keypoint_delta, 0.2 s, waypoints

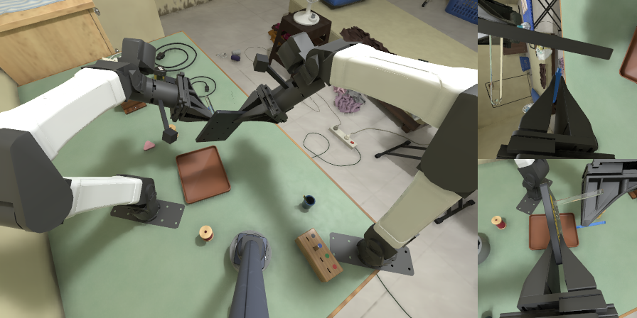R -4 377 346, -80 58 -18, -35 -21 91, 7. L -74 419 383, 83 51 23, -52 85 -2, 7. Camera 595, 0 85 52, 100 0 0

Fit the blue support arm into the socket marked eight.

R500500500498499507503501493 L503512480503496499496508498
